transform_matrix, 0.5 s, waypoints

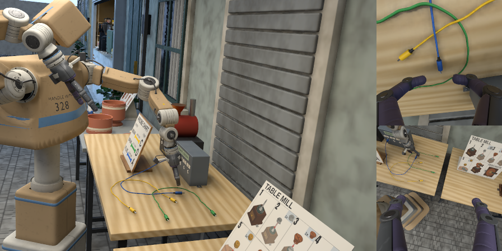R 289 -262 467, 48 35 -81, 67 -74 7, 126, tips 0 -74 146, 0 74 147. L 504 225 54, 24 9 -97, -33 94 0, 45, tips 0 31 130, 0 -30 131. Base. Camera 805 -1354 710, -17 96 -23, 98 19 9
right matrix: 0.573 0.667 0.475 0.289 0.571 -0.742 0.353 -0.262 0.588 0.069 -0.806 0.467; gripper: 0.126; thumb: 0.000 -0.074 0.146; index: 0.000 0.074 0.147
left matrix: -0.912 -0.334 0.240 0.504 -0.323 0.943 0.085 0.225 -0.254 0.000 -0.967 0.054; gripper: 0.045; thumb: 0.000 0.031 0.130; index: 0.000 -0.030 0.131
base: 0.000 0.000 0.000

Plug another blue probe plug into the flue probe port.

right matrix: 0.574 0.667 0.475 0.289 0.571 -0.742 0.353 -0.261 0.588 0.069 -0.806 0.467
left matrix: -0.911 -0.329 0.249 0.505 -0.318 0.944 0.083 0.226 -0.263 -0.004 -0.965 0.048; index: 0.000 -0.031 0.131
